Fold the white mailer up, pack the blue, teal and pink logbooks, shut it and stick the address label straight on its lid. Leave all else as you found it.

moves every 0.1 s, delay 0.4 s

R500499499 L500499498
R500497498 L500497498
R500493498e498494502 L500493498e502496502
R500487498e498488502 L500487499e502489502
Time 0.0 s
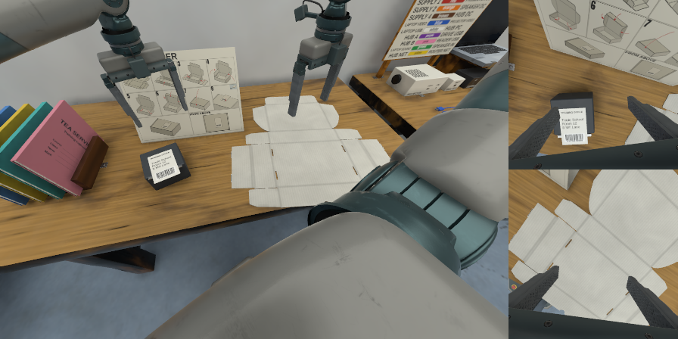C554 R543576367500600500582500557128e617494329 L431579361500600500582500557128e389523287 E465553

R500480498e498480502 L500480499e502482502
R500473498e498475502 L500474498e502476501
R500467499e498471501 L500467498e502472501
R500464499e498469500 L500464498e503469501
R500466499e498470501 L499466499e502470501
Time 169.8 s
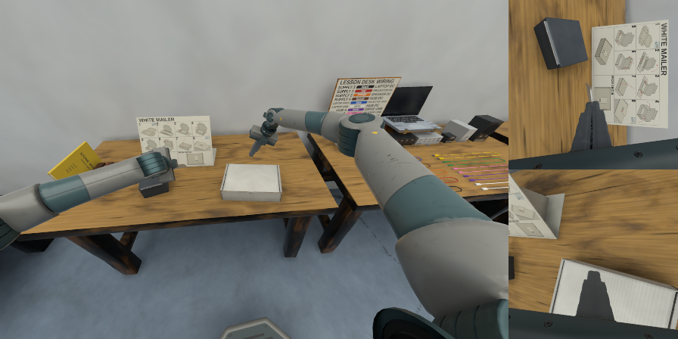C542 R496637433459589520591541505000e573558350 L414627400481564574483423562000e365578294 E489542

L572502505503508500500e543508529
L573501505503507500500e545510527
L572501505502507500500e547510526
L573502504502507500500e549509525
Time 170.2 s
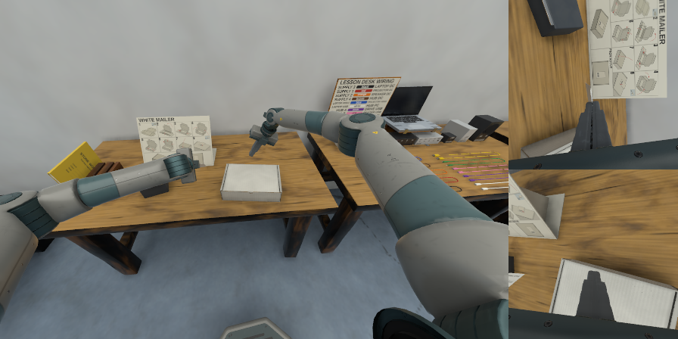C542 R496637433459589520591541505000e573558350 L437628402486562577488422561000e377581304 E489542

L572502504502508500500
L573502504502508500500
L572501504502508500500
L572501504502507500500
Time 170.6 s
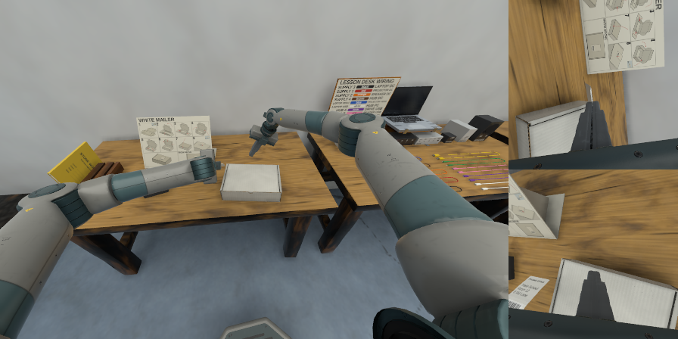C542 R496637433459589520591541505000e573558350 L459629404492560579493420560000e391583312 E489542

L568501504502507500500
L550500502502505500500
L528500501
hold
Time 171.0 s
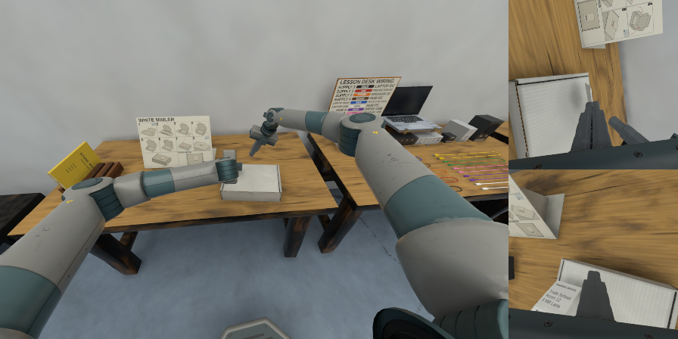C542 R496637432459589520591541505000e573558350 L482630406499559581499419559000e407585318 E489542

hold
hold
hold
hold
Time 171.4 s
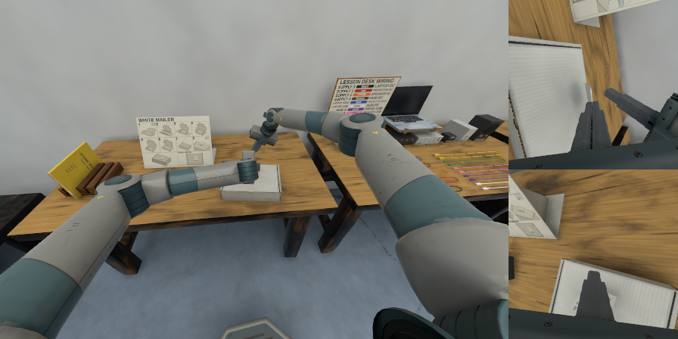C542 R496637432458589520591541505000e572558350 L497631407503558582502418558000e416586321 E489542

hold
L499498498
L498498498
hold
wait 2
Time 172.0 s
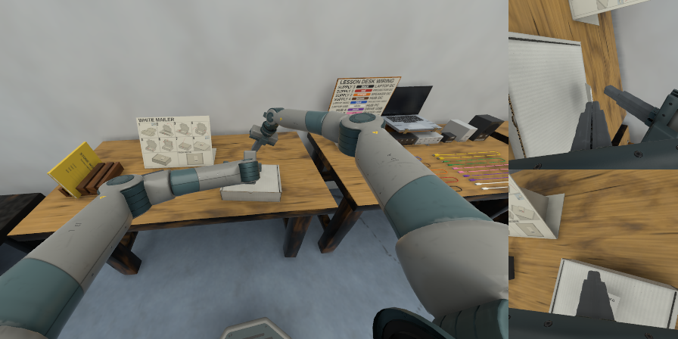C542 R496637432458589520591541505000e572558350 L498631407503557582502418557000e417586321 E489542

hold
R499501497 L499513499500500501500
R499503496 L498527498e505506499
R499505494500499500500 L498533494500499501500e504502500
R499506493 L498529491e503495502
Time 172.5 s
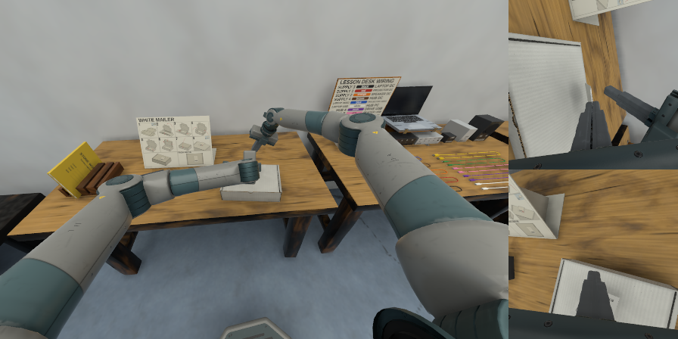C542 R496637432459589520591541505000e573558350 L497631407503557582502418557000e416586321 E489542

R499509490 L499524487e502492503
R499512486 L499521487e502490504
R499515483e506504499 L499521487e503489504
R499517481 L499522488e505488505
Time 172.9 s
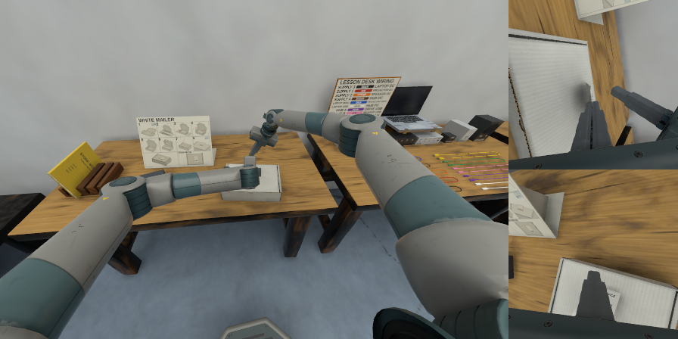C542 R496638431458589520591541506000e573559350 L497639406502557582502418557000e417587320 E489542

R499517481 L499521490e507488505
R499517482 L499520492e508489505
R499518484 L499514494e506493503
R499520488 Le504496502
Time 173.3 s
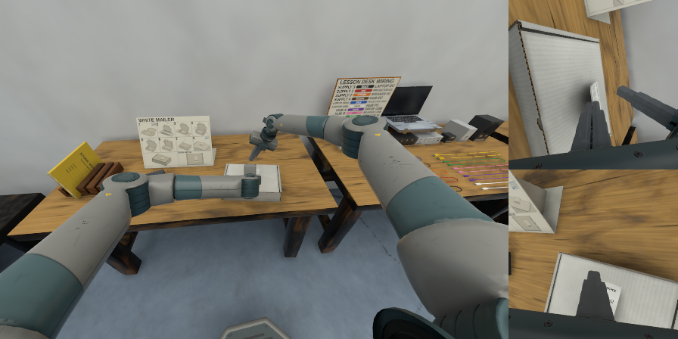C542 R496643427458589520591541506000e576559350 L497646403502557582502418557000e418584322 E489542

R500523492
R499524495
R499518497
R499509498
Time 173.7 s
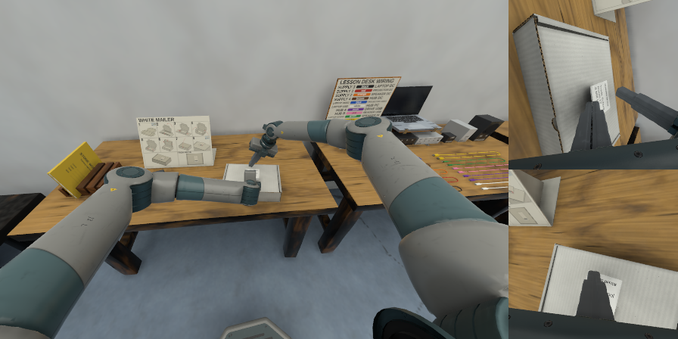C542 R495649423458589520591541506000e578561349 L497652401502557582502418557000e420581323 E489542

L499497496
L499497495499500500510
L499497495499500500508
hold
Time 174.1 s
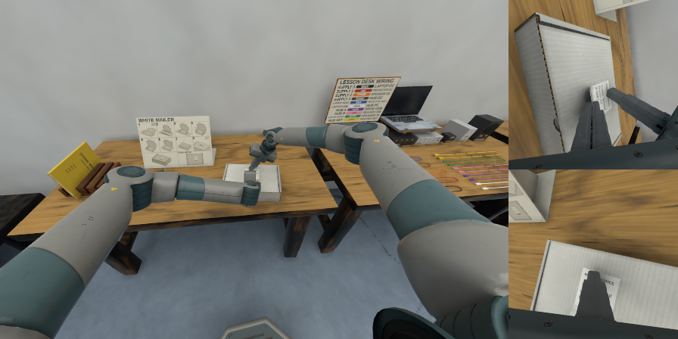C542 R495654422458588520591542506000e578564349 L497652401502557582502418557000e420581323 E489542

hold
R499504498 L499499498500500500508
R499497498 L499499488e497497500
R499489498 L497498478499500500500e495492501
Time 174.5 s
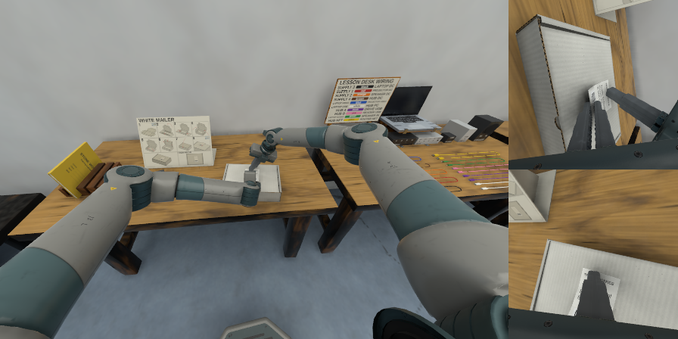C542 R496654423458588520591542506000e578565349 L497651400502557582502418557006e420581324 E489542

R499488498 L490493475496500500500e489482502
R499489495501500500500 L481487478491500500500
R499493479 L471482484485500501500
R499497465 L464479491481500501500
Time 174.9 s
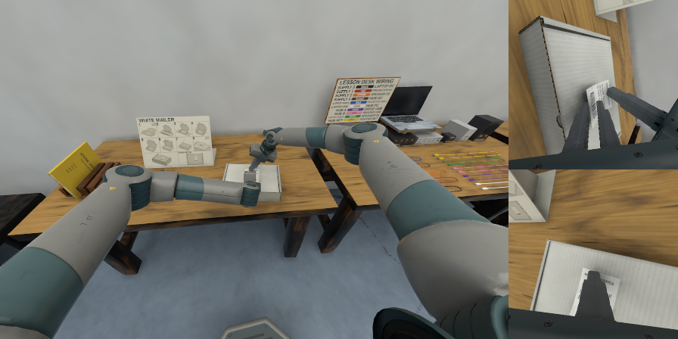C542 R496653422458589520591542506000e578564349 L496651396502558581502418558014e419580323 E489542

R499506466 L458476496479500501500
R499515477 L454473500480500500528
R499514490 L451470503481500500500
R499508496 L448469505482500500540
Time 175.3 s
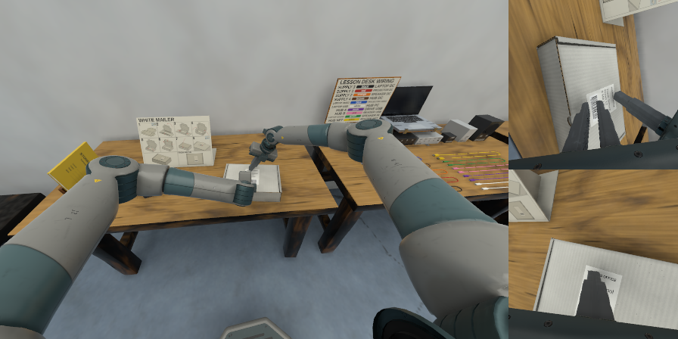C542 R495651418458589521591541506000e581561348 L489647392501567574503426567014e412570323 E489542

R499498497 L446468506483500500528
R499491494 L445468507484500500500
R498489479e506485499 L445468507484500500500
R498490464 L448468506485500500500
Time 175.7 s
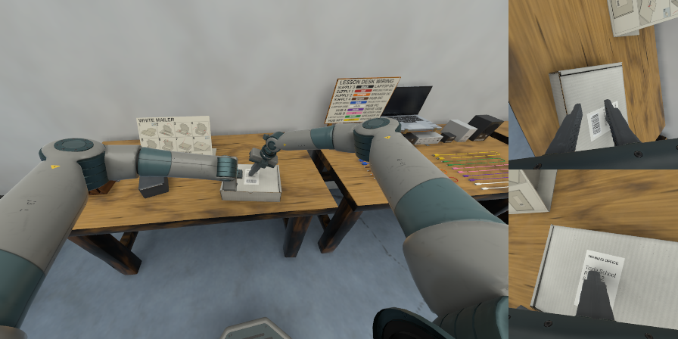C542 R495654413458588521591542506000e584561348 L474639393501581558504442581069e400556321 E489542

R499500466 L462476504489500500500
R500512477 L479486501
R500514490
R500509496
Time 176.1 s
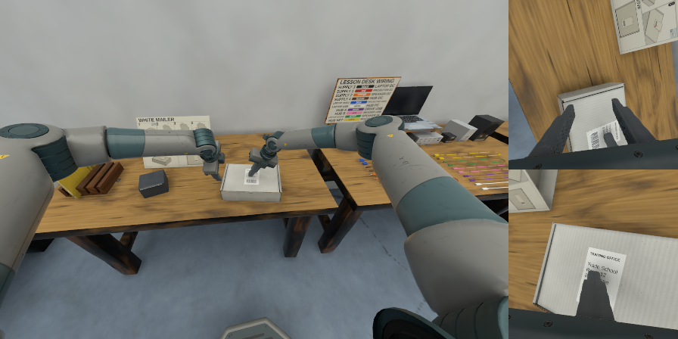C542 R495652406458588521591541506000e586557347 L455628396501591541504459591070e391547316 E489542

R500497498
R500490498
R500489498
hold
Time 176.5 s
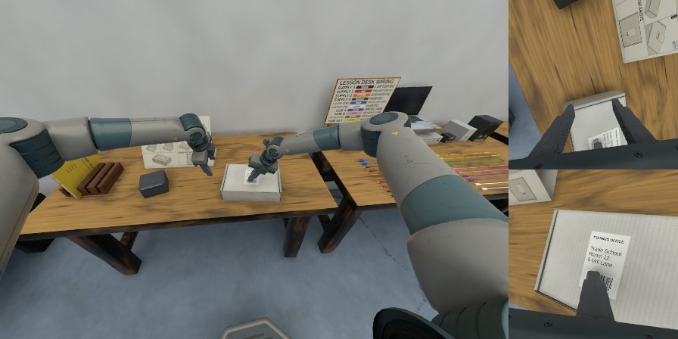C542 R495655403458588521591542506000e587557347 L452626397501593538504462593070e389545316 E489542

hold
hold
hold
hold
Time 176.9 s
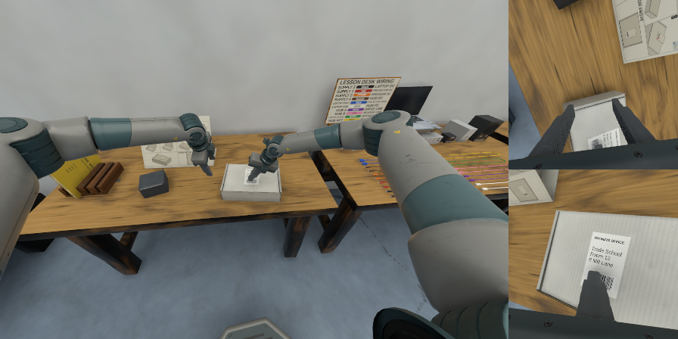C542 R495653403458589520591542506000e588555347 L452626396501593538504462593070e389545315 E489542

hold
R502480498
R506463496500500500535
R518453493
R531455488500500500540
R541461484500500500535e541476483
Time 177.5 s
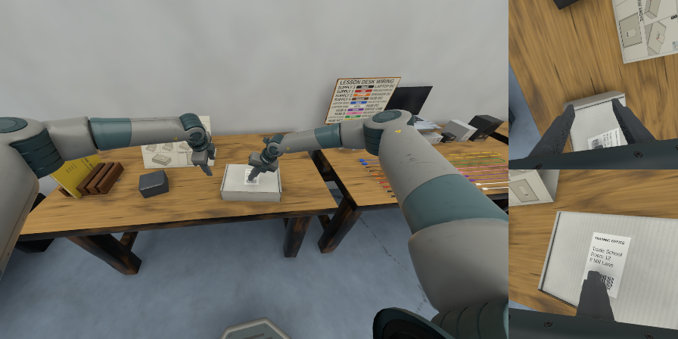C542 R495652403458589520591541506000e588555347 L452626396501593538504462593070e389545315 E489542

R548464482
R550466480
R548468481
R535477485
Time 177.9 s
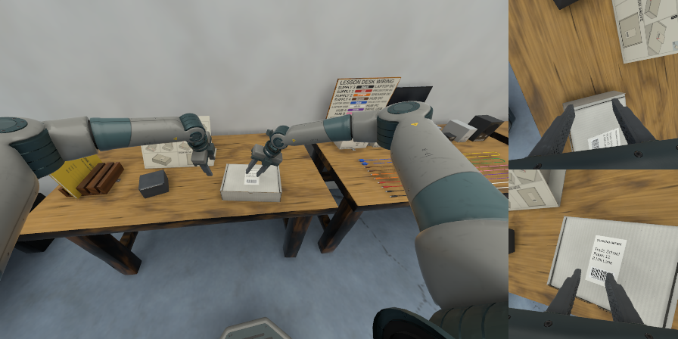C542 R501639401458588521591542506061e598546343 L452626396501593538504462593070e389545315 E489542

hold
R507495495
hold
hold
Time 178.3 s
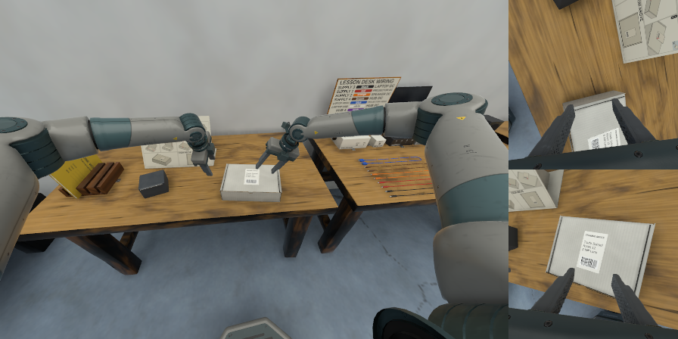C542 R518628395458588521591542506070e613540335 L452626396501593538504462592070e389545316 E489542

hold
hold
hold
hold
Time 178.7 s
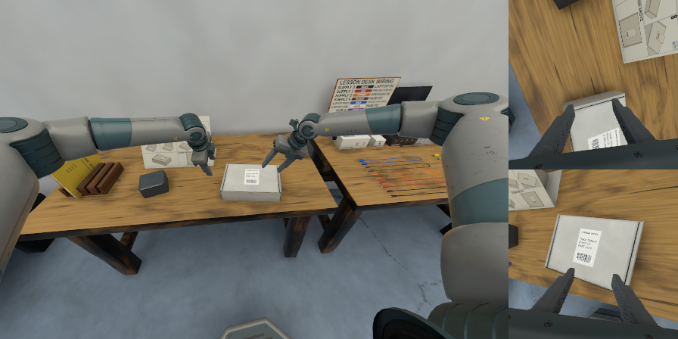C542 R520627394458588520591542506070e615540334 L452626396501593538504462593070e389545315 E489542

hold
hold
hold
hold
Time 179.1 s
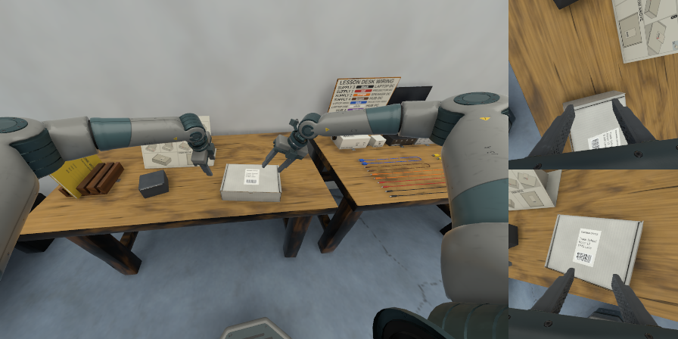C542 R520627394458588520591542506070e615540334 L452626396501593538504462593070e389545316 E489542

hold
hold
hold
hold
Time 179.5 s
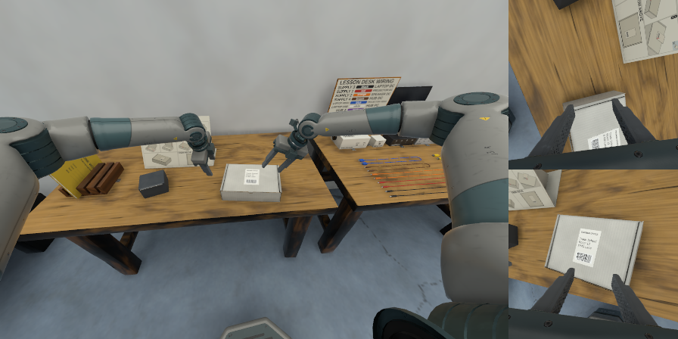C542 R520627394458588520591542506070e615540334 L452626396501593538504462593070e389545316 E489542

hold
hold
hold
hold
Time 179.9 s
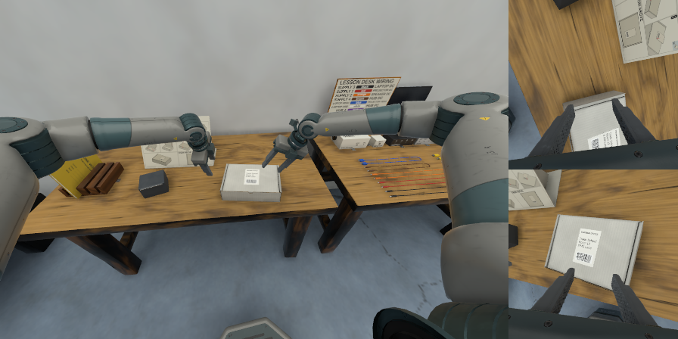C542 R520627394458588520591542506070e615540334 L452626396501593538504462593070e389545316 E489542

done
